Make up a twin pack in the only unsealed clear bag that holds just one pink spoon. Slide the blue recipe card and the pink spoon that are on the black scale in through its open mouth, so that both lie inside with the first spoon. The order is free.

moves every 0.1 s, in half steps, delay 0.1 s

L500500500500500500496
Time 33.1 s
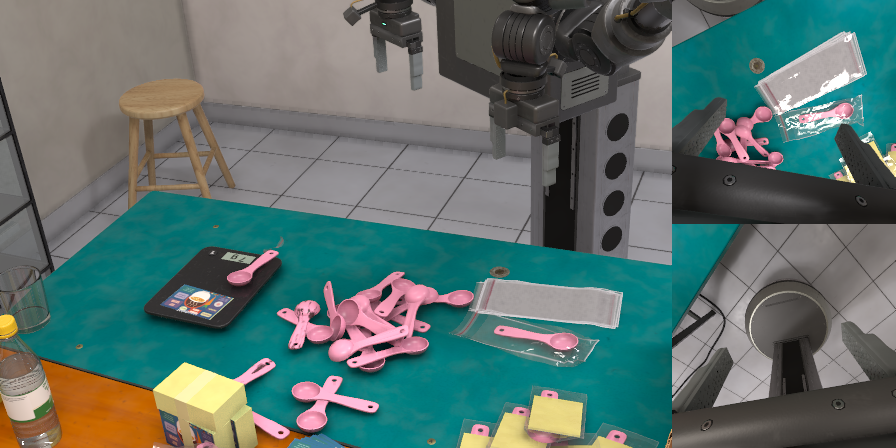C529 R519674704500600500450500586110e477590749 L562676604500600500551500414110e622597591

L474508502498500502500
L432522507495500507492
L401532512493500509500
L390534512494500511497
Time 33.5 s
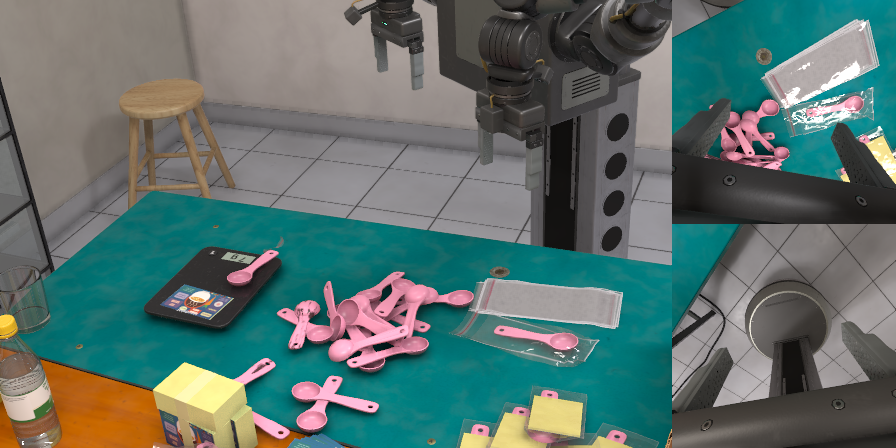C529 R519674704500600500450500586110e477590749 L554678605497600498551500414102e616596591

L390534512494500513500e402520494
L392534511494500513496e404528493
L392536511494500513500
L392534511494500511496
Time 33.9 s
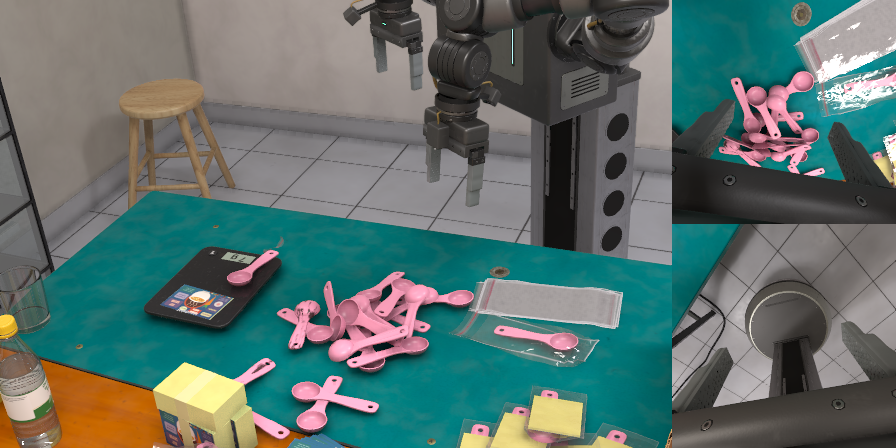C529 R519674704500600500450500586110e477590749 L532686608490599494551500414095e596598590

L390534512494500511500
L390532512494500513496
L392532511494500513500e415542514
L392534511494500513496e417550513
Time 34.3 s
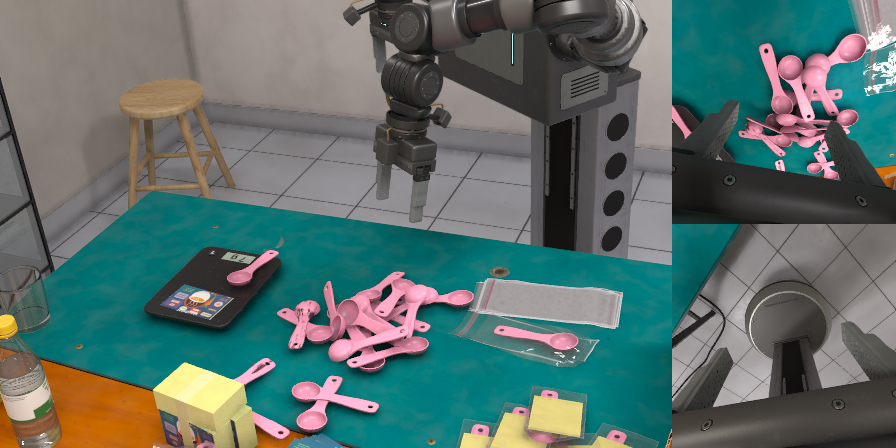C529 R518674704500600500450500586110e477590749 L509693610483598489551500414087e576602593

L392536509494500513500
L392534509492500513496
L390532512492500511500
L392530511492500511497
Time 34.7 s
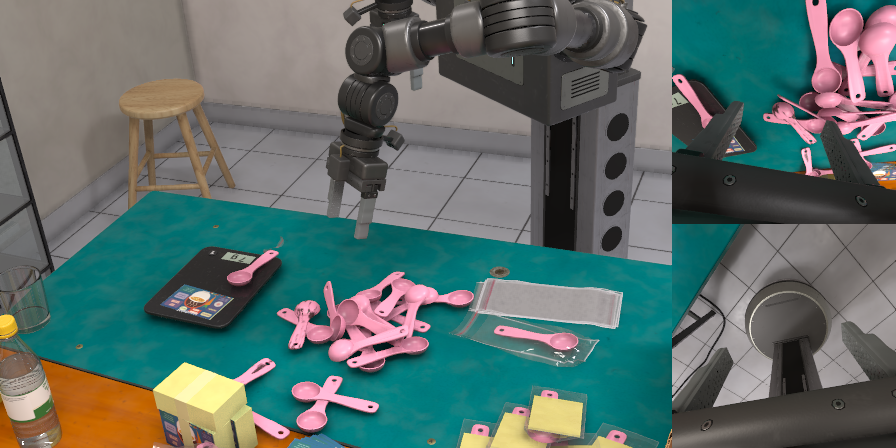C529 R519674704500600500450500586110e477590749 L487700612475596485551500414079e559611598

L392532511494500513500
L392532511494502513496e431558539
L392532509492500513500e432562545
L392534509492500511496e434560555
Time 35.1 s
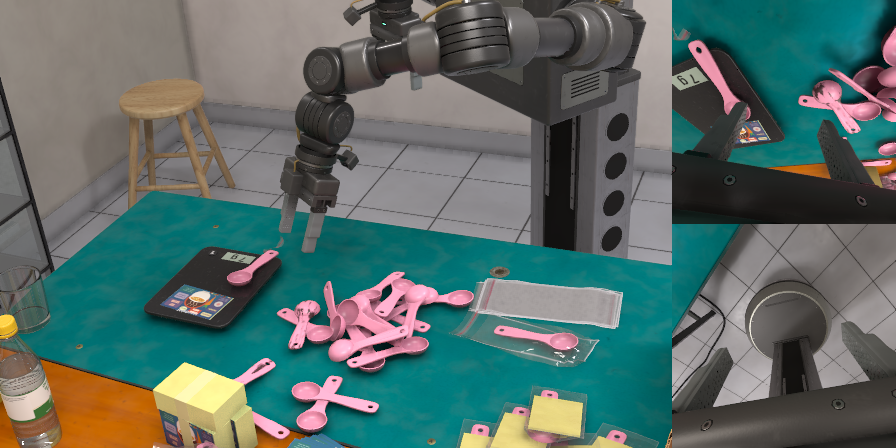C529 R519674704500600500450500586110e477590749 L463708615467592481551500414072e540624609

L392532511492500511500e435562563
L392532511494500513500e436560571
L420524507496500511500
L460510502
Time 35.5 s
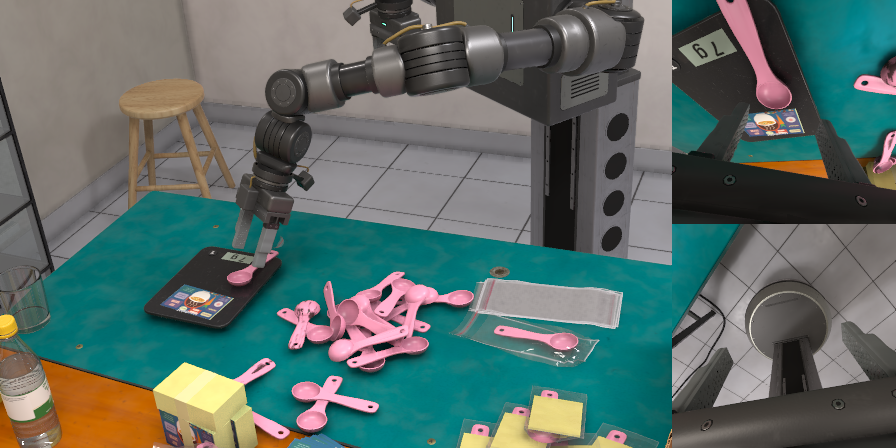C529 R518674704500600500450500586110e477590749 L444714617461589477551500414068e530633620

hold
L500496498
L500498498498500500500
hold
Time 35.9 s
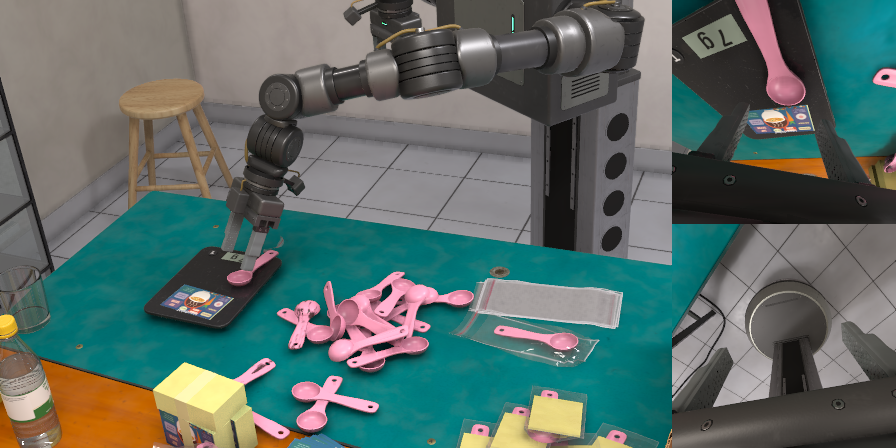C529 R519674704500600500450500586110e477590749 L441714617459588477551501414068e527636624

hold
L496524501
L492546501500500500488e491542508
L494556503e489550508
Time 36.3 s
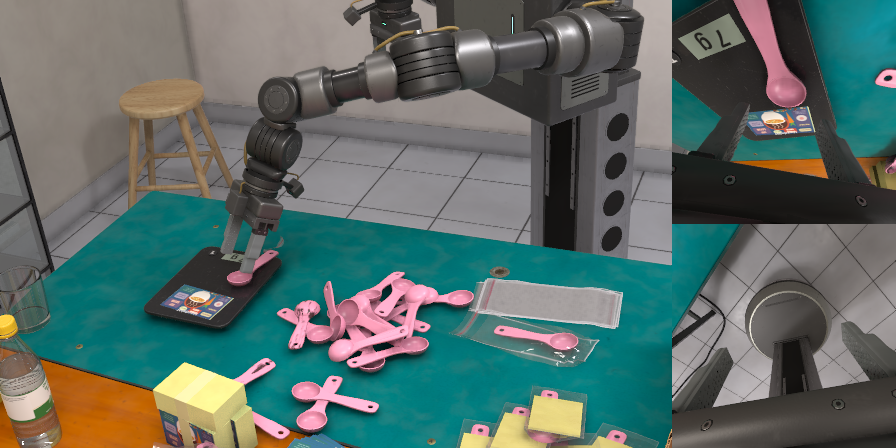C529 R519674704500600500450500586110e477590749 L441717617460588476551500414068e527637624

L496542501
L498522500
L500506500
hold
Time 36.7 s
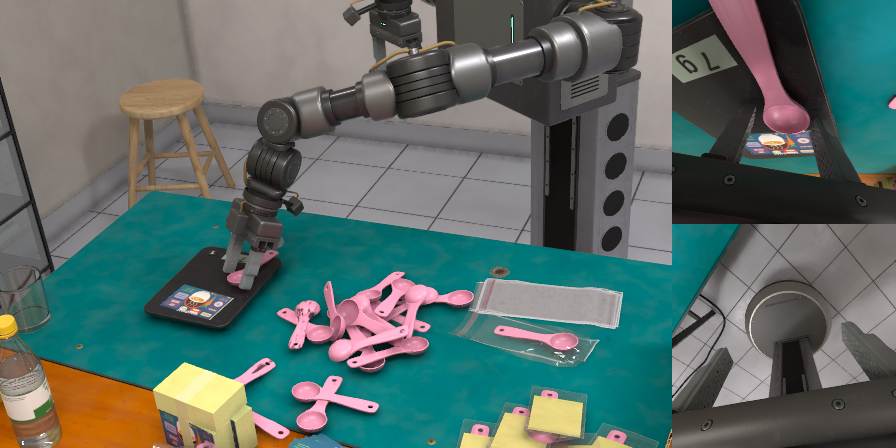C529 R519674704500600500450500586110e477590749 L440724617460588476551500414056e526644626

hold
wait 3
L502498500500500500497
L500500500500500500496
L500500500
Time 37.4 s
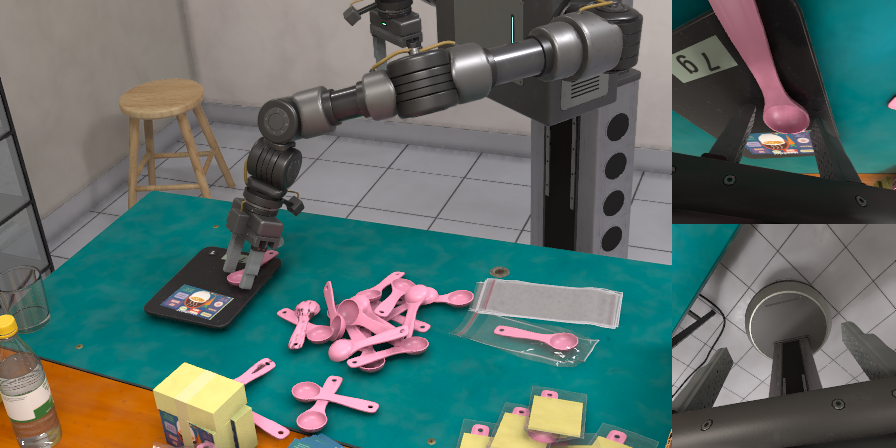C529 R519674704500600500450500586110e477590749 L440724617460588476551500414056e526644625

L500500500500500500497
hold
L500500500500500500497
hold
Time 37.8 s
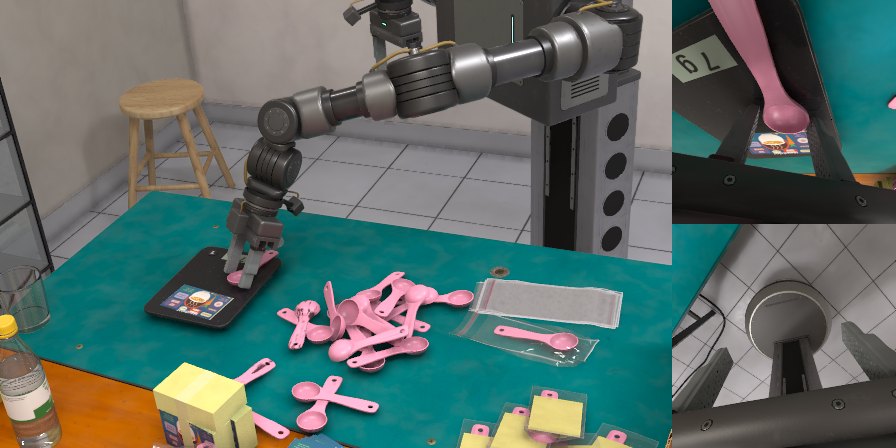C529 R519674704500600500450500586110e477590749 L440724617460588476551500414046e526644625

L500500500500500500497
hold
L500500500500500500497
hold
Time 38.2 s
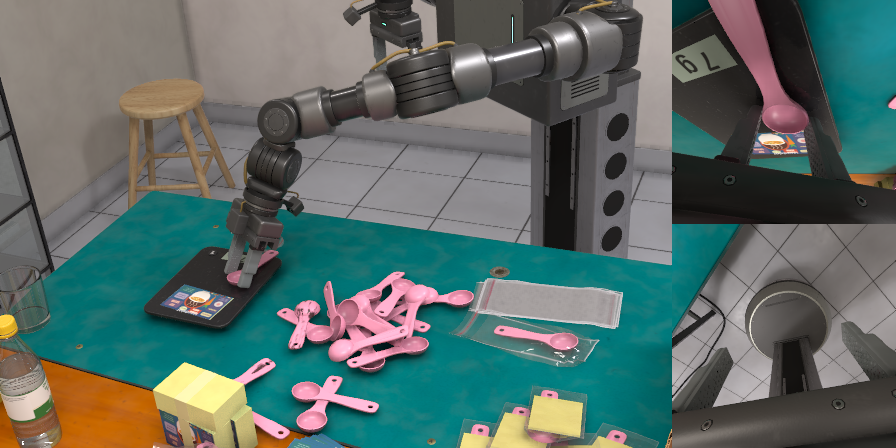C529 R519674704500600500450500586110e477590749 L440725617460588476551500414043e526644625

hold
hold
hold
L508470509
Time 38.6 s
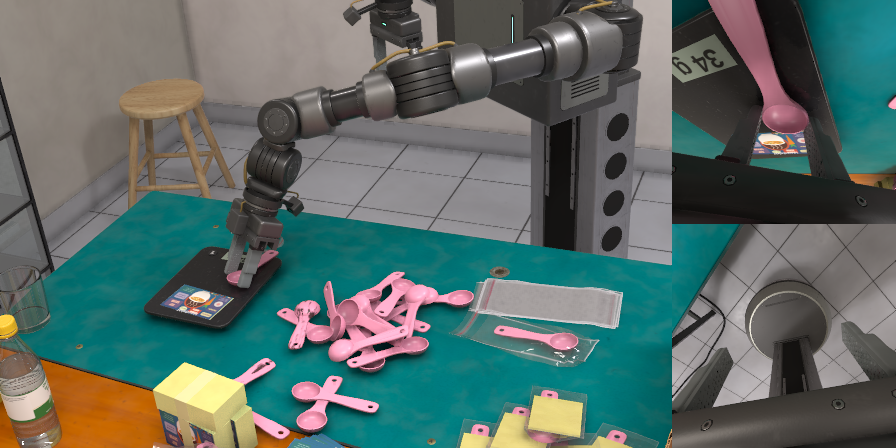C529 R519674704500600500450500586110e477590749 L440725617460588476551500414043e526644626

L517444519500506500500
L533448531500530500500
L547478541500554500500
L556498544502566500500e560474421
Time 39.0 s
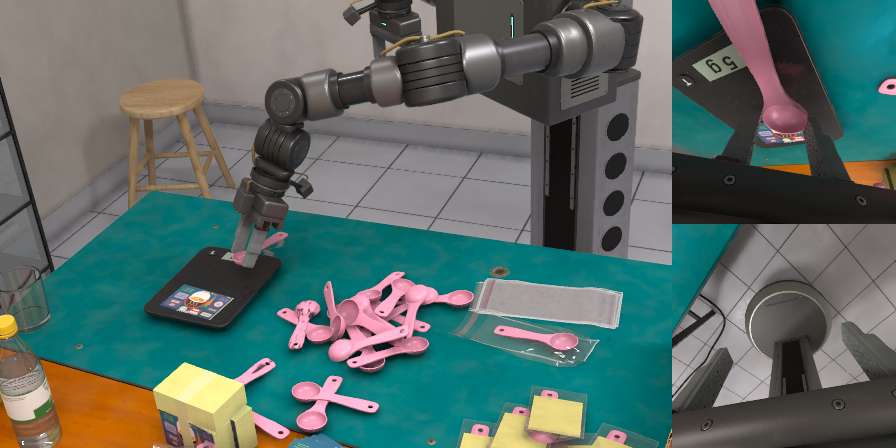C529 R519674704500600500450500586110e477590749 L444716622457588481539499408043e529638620

L558504545502570500500e556480432
L563506551500572500500e553486441
L563504551500570500500e549492450
L565504550502570500500e542494459
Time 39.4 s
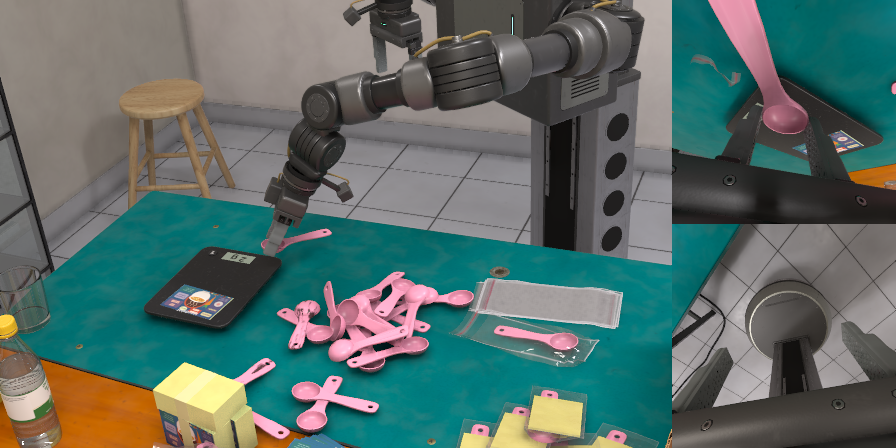C529 R519674704500600500450500586110e477590749 L457717631453588503491499400043e541633606

L565504548502570500500
L566506546500570500500
L566506548500572498500
L566504548502570498500
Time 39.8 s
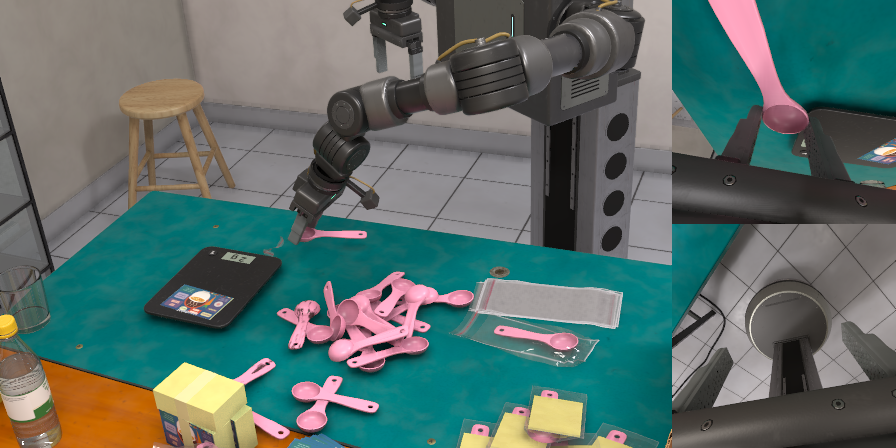C529 R519674704500600500450500586110e477590749 L470718641460588525445499417043e549632598

L566504546502570500500e511488494
L568506544500570500500
L566510542500566500500
L552526534500552498500
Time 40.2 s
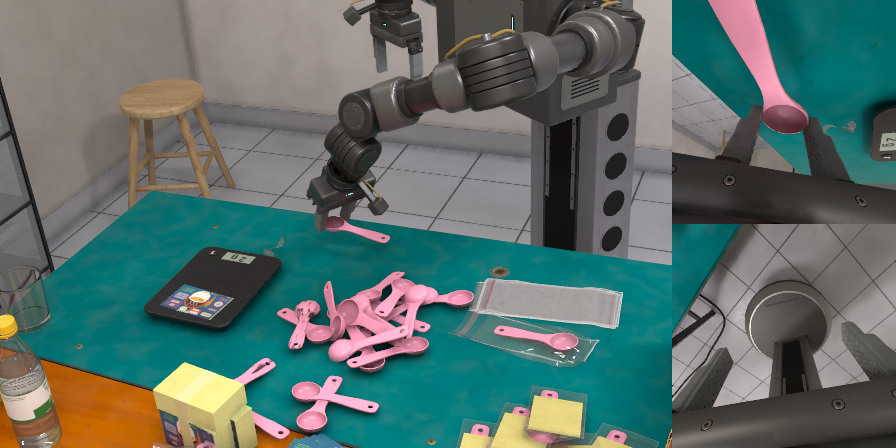C529 R519674704500600500450500586110e477590749 L484719650478588541411499454043e551630597

L534546521500534498500
L518550511500518498500
L507540503
L500522500
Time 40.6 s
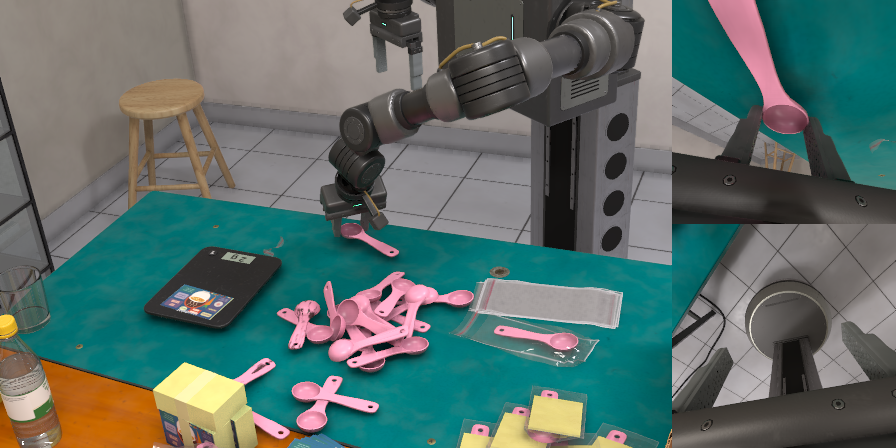C529 R518674704500600500450500586110e477590749 L490727655488588545403500474043e549634598

hold
L500500500
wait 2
L500500500500500500513
hold
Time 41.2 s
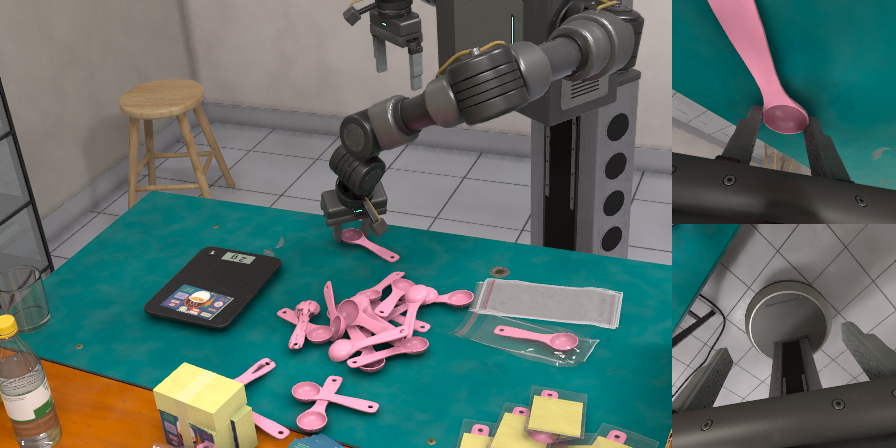C529 R519674704500600500450500586110e477590749 L490729654488588545404500474043e548636598

hold
hold
hold
hold
L500484500
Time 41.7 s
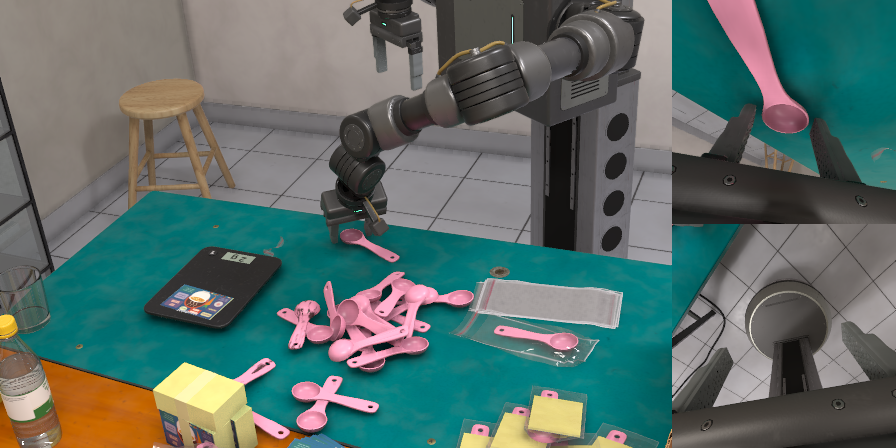C529 R519674704500600500450500586110e477590749 L490729654488589545404500474056e548636598

L496454499e508468499
L484444486490512504496e495446517
L467460469475536508500e467436548
L453482457461554510494e446450569
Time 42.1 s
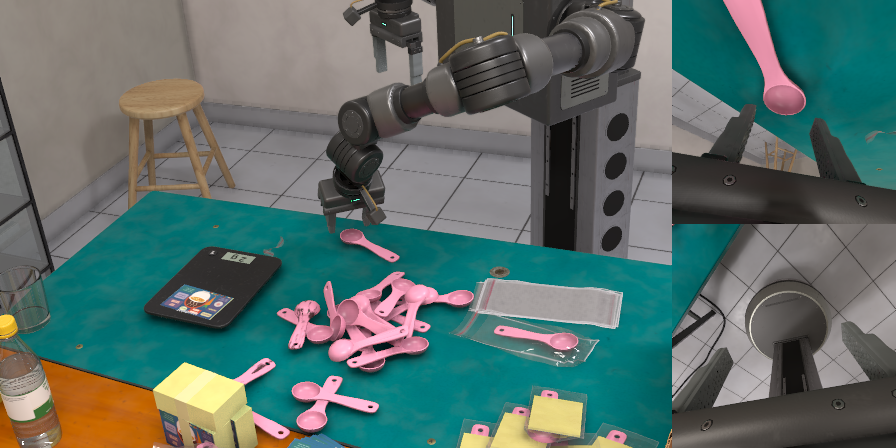C529 R519674704500600500450500586110e477590749 L489722653488589543403499476053e548630599

L443492450455560511500e442462578
L439494447453562512495e443482576
L438492445454562514500e450496567
L438492445456562513496e457502562
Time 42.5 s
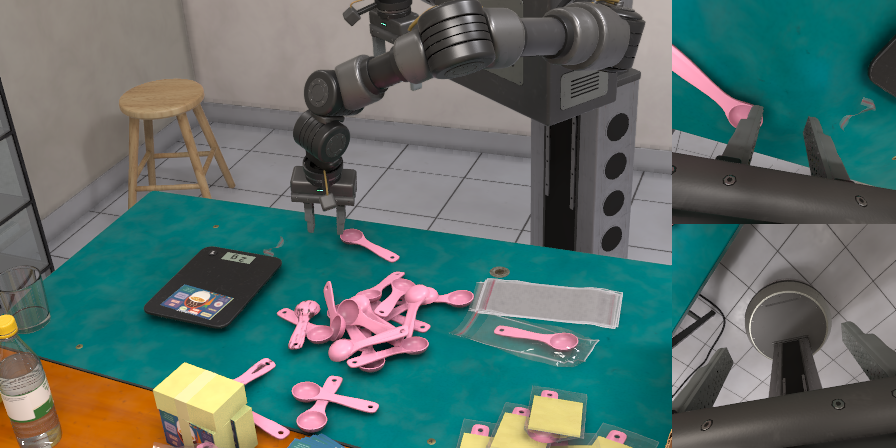C529 R518674704500600500450500586110e477590749 L478719643494598519402490519042e537622614

L437492445454564514500e461508557
L431494446454564516495e470516541
L426496445459562521500e483518519
L422500444466562530497e501514492
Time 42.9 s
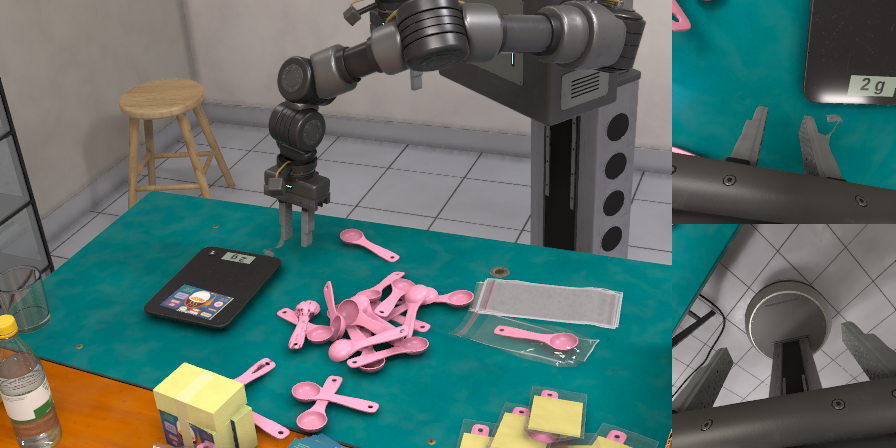C529 R519674704500600500450500586110e477590749 L465717633487599492422494562033e530623625

L416502445476562538500e519526456
L414504445483564543496e530540434
L412506445487564547500e537556425
L411504450487562547496e536568433
